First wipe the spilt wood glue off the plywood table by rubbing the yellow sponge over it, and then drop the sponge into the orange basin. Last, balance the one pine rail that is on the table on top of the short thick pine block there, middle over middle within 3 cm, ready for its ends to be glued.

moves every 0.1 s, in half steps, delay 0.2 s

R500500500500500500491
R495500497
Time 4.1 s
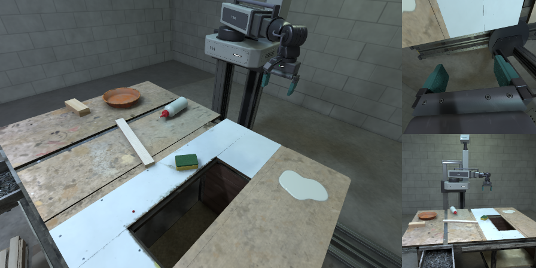C537 R575580434500600500425500566094e568532457

R486500493500504500500
R469500481500508500500
R450500471500512500500
R430500460500516500500
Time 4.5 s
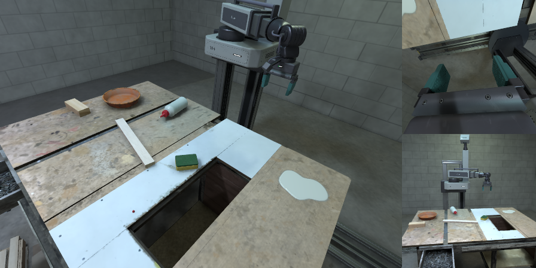C537 R572580432500600500427500568085e565532456

R413500450500518500500
R403500444500520500500
R400500441499522502500
R400500441499524502500
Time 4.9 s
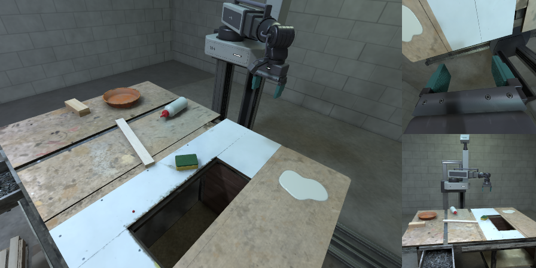C537 R557580423501600500435500576085e553532448

R398500443499524502500
R400500441499522502500
R400500441499522502500
R401500443502522501500
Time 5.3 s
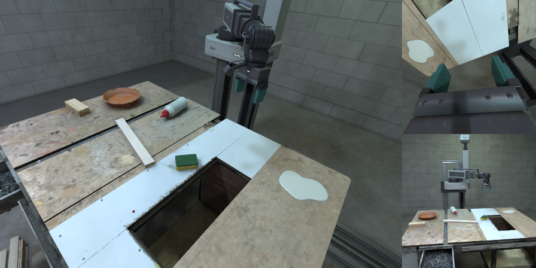C537 R538580412501600500447500585085e538532437

R398500443502524501500
R400500441499522502500
R400500441499522502500
R401500443499522502500
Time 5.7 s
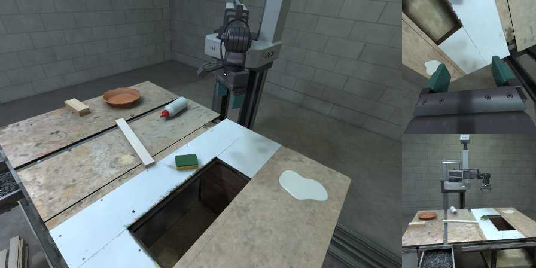C537 R517580400501600500462500592085e522532426

R400500441500522500500
R408500447499520502500
R419500452499518502500
R439500466499514502500
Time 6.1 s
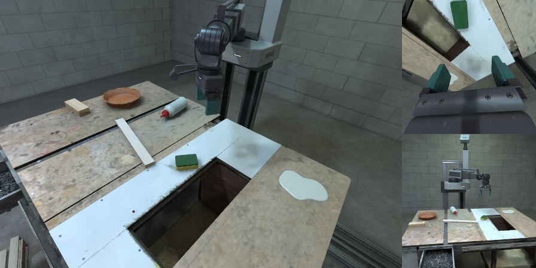C537 R498580390500600500475500597085e506532415

R458500476500510500500
R477500487
hold
hold
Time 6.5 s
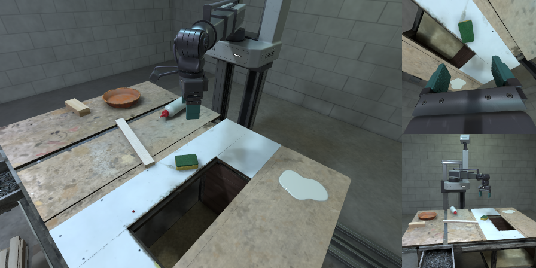C537 R491580385501600500481500598085e498532409

hold
hold
R500508500e502508501
R500518500e502518501
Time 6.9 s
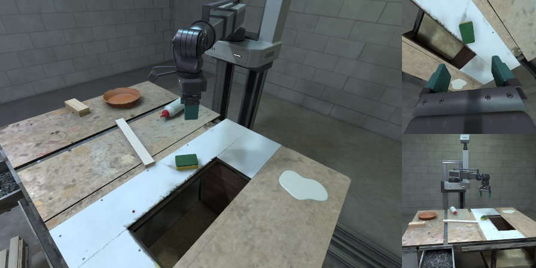C537 R491580385500600500481500598085e498532409

R500534500e500534500
R500546500e500544500
R500558500e500550500
R500566500e500552500
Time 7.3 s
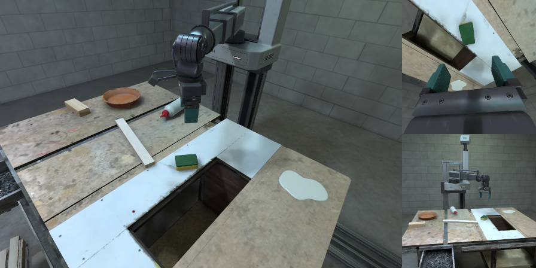C537 R491587385500600500481500598085e498537409

R500564500e500550500
R500562500e500550500
R500564500e500550500
R500564500e500550500
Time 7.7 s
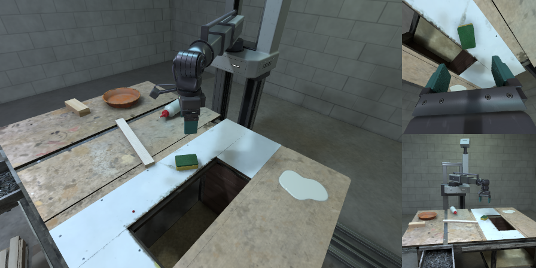C537 R491596385500600500481500598085e498547409

R500564500e500550500
R500564500e500550500
R500562500e500550500
R500564500e500550500
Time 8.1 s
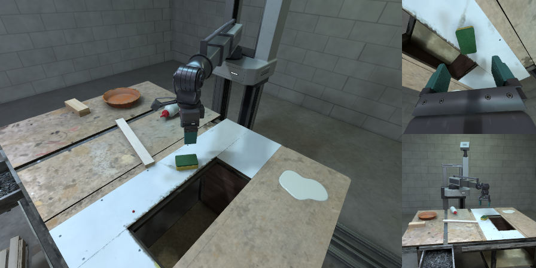C537 R491606385500600500481500598085e498557409

R500564500e500550500
R500564500e500550500
R500560500e500550500
R500550500e500550500
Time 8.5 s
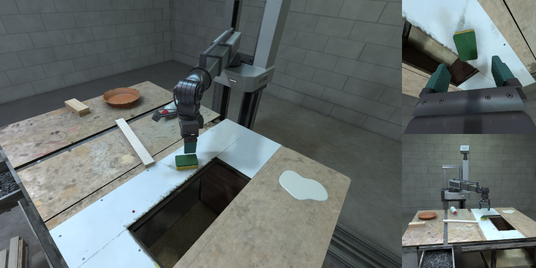C537 R491616385500600500481500598085e498567409

R500536500e500536500
hold
hold
hold
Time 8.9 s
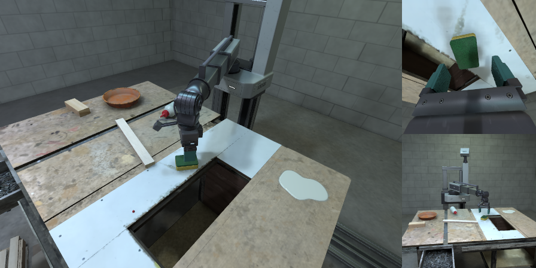C537 R491623385500600500481500598085e498574409

hold
hold
R500506500
R500520500e500520500
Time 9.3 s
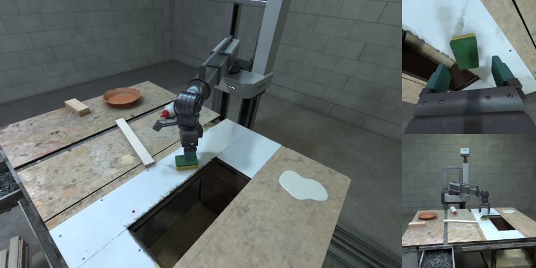C537 R491623385500600500481500598085e498574409

R500538500e500536500
R500552500e500548500
R500556500e501552498
R500550500e501550498
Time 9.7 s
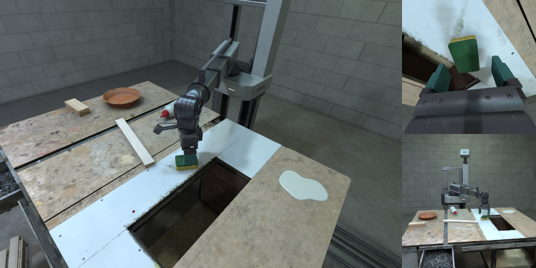C537 R491629385500600500481500598085e498580409

R500534500e501536498
hold
R500502500500502500500
hold
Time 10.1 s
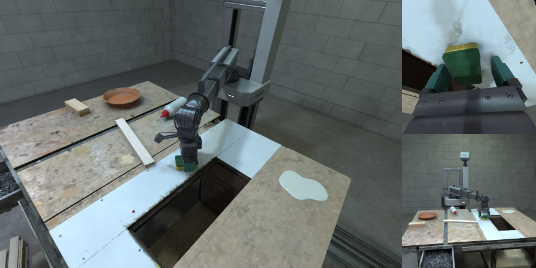C537 R491636385500600500481500598085e498587409

hold
hold
R500500500500500500460
R500500500500500500460
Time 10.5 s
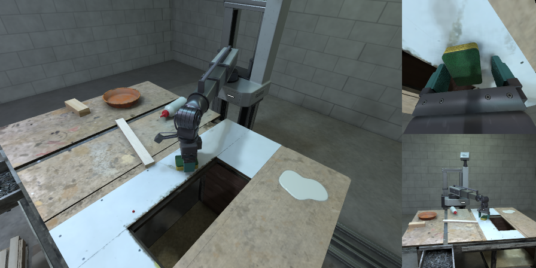C537 R491636385500600500481500598085e498587409

R500500500500500500460
hold
hold
R500500500500500500460
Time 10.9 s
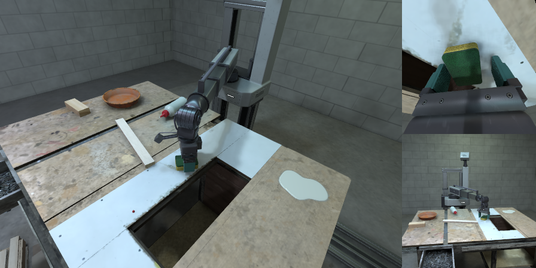C537 R491636385500600500481500598081e498587409

R500500500500500500467
hold
hold
hold
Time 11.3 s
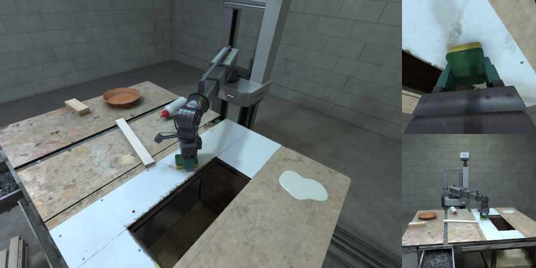C537 R491636385500600500481500598046e498587409

hold
hold
hold
hold
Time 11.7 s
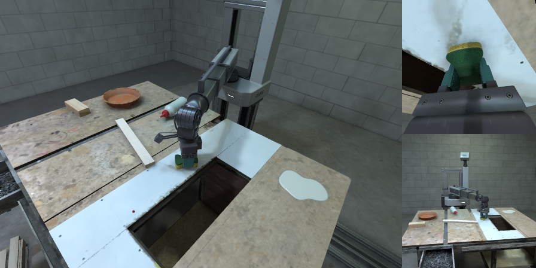C537 R491636385500600500481500598040e498587409

R500496500
R500484500e500484500
R500468500e500468500
R500456500e500456500
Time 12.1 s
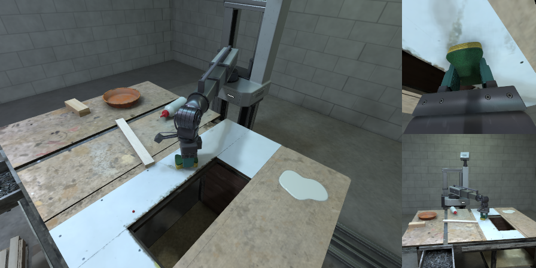C537 R491635385500600500481500598039e498586409

R500458500e500458500
R500474500e500474500
hold
hold
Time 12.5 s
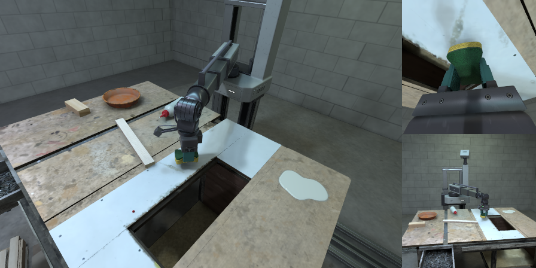C537 R491628385500600500481500598039e498579409

R511500498500498500500
R525500495500494500500
R552500492500488500500
R575500486500482500500
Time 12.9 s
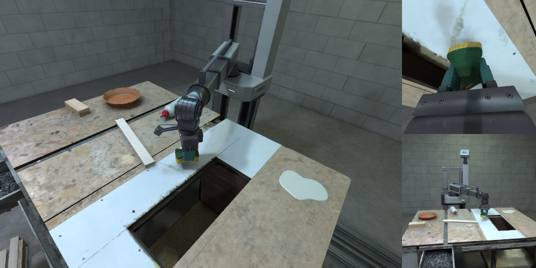C537 R493627385500600500480500598039e500579409

R599500483500476500500
R613500480500474500500
R618500479500472500500
R622500477500472500500
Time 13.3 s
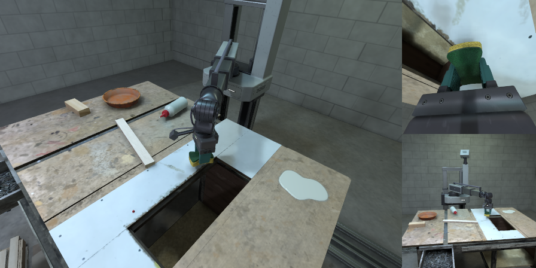C537 R509627382500600500467500594039e514579406

R621502478500470500500
R621500478498472499500
R621500478499472497500
R621500478501472498500
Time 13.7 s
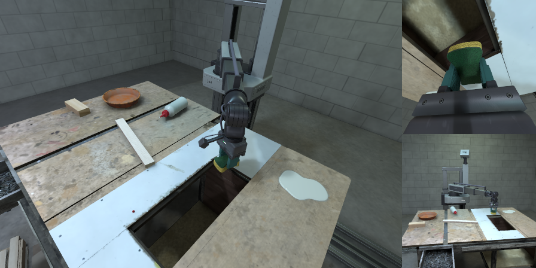C537 R533628378499600500449500586039e534579403

R621500478501470498500
R618500479500472500500
R608500479498474499500
R593500484500478500500
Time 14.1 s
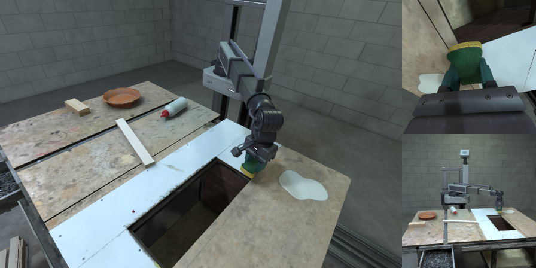C537 R558627373500600500432500574039e554579398

R567500487501484498500
R543500493501490498500
R521500497
hold
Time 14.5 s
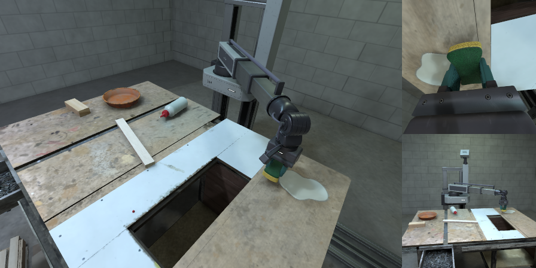C537 R570627371500600501426499567039e566579395

hold
hold
R498504499
R500518500e500518500
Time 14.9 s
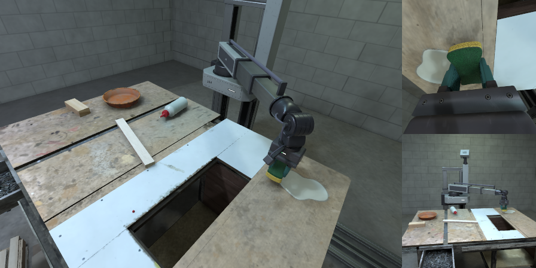C537 R571628371500600500425500566039e567579395

R500534500e502534501
R500544500e502544501
R500542500e500542500
R500528500e500528500
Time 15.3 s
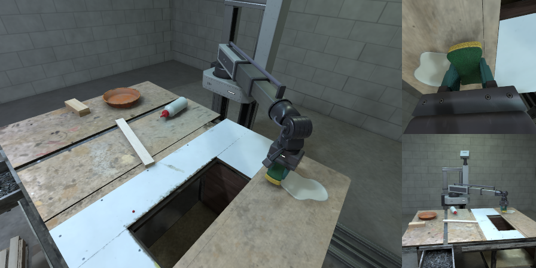C537 R571633371500600500425500566039e567584395

hold
hold
hold
hold
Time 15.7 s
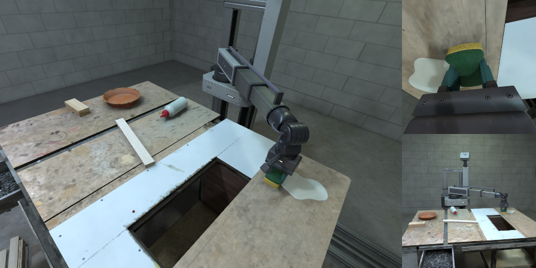C537 R571636371500600500425500566040e567588395

R506500495
R511500488
R516500484
R520500482
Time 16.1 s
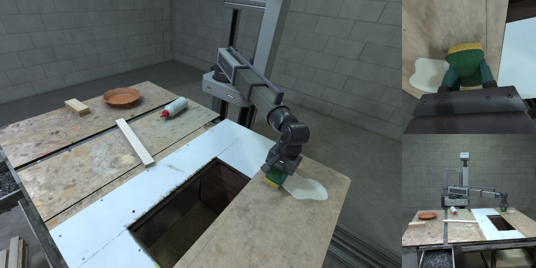C537 R572636370500600501425500566040e567587395

R522500481
R522500481
R522500481
R521500480
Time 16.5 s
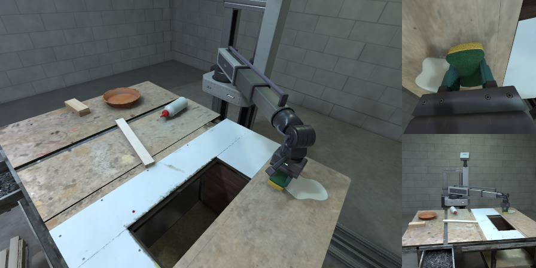C537 R575636367500600501425499567040e570587391

R521500480
R521500480
R522500481
R522500481
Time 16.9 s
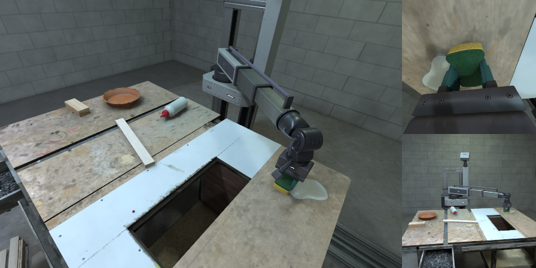C537 R579636364500600501425499566040e573587388

R522500481
R521500480
R521500480
R522500481
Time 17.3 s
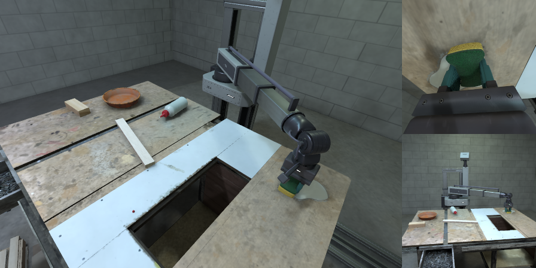C537 R582636361500600501425499567040e577587385

R521500483
R520500482
R521500480
R521500480
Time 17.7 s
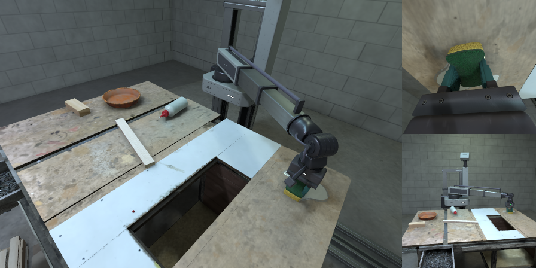C537 R586636357500600501425499566040e580587382

R522500481
R522500481
R522500481
R522500481
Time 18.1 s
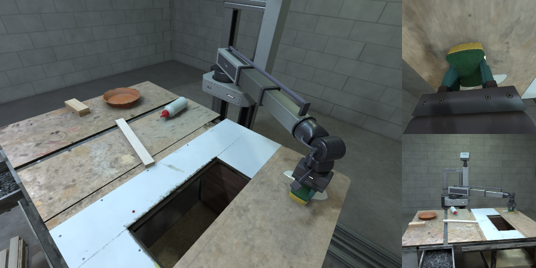C537 R590636354500600501425499567040e583587378

R521500480
R521500480
R520500482
R517500485
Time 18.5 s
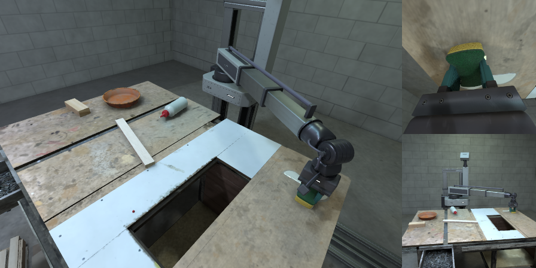C537 R593636351500600501425499566040e586587375

R512500489
hold
hold
hold
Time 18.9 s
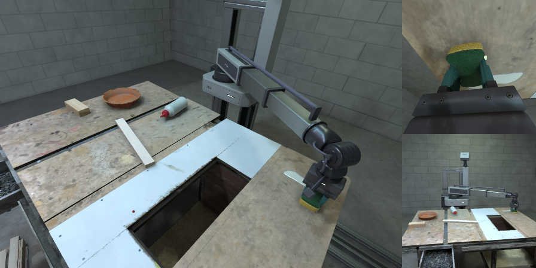C537 R595636349500600501425499566040e588587373

hold
hold
R503498499
R503488499e501486503
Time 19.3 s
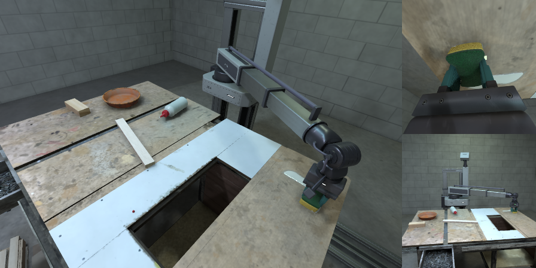C537 R595636349500600501425499566040e588587373

R503478499e501478503
R501476498e502476501
R500486500
hold
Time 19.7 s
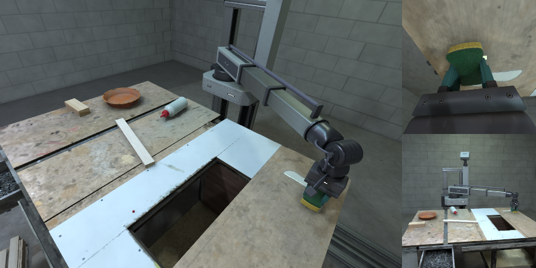C537 R595633349500600500425500566039e589584373

hold
R506500495
R513500487
R528500476
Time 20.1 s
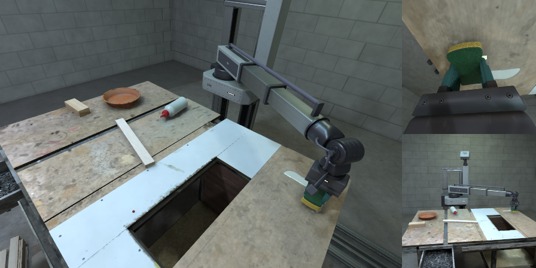C537 R596633349500600500425500566039e589584373

R536500469
R535500470
R523500480
R511500491
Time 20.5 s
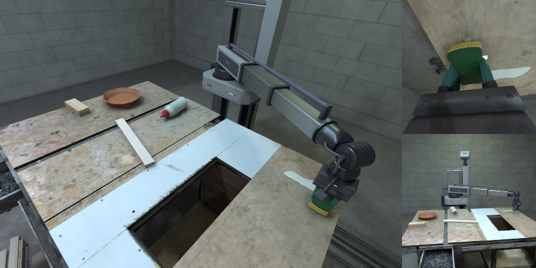C537 R602633343500600501425500566039e594584368

hold
hold
hold
R500502500
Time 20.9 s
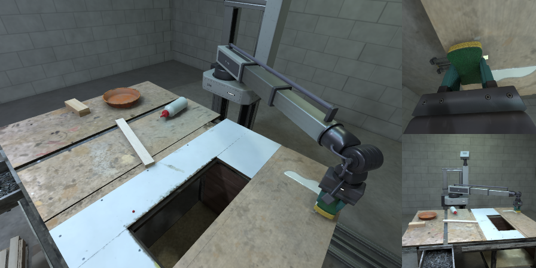C537 R603633343500600500425500566039e595584366

R500510500e500510500
R500520500e500520500
R500522500e500522500
hold
